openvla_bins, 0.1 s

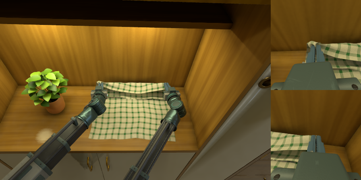R 177 -29 1099, -9 -50 86, 100 -4 9, 2. L -197 -27 1096, -9 -44 89, 100 -4 8, 3. Camera 1803, 4 -63 -77

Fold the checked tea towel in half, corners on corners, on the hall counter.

129 140 115 131 129 129 0 129 137 113 135 128 129 1
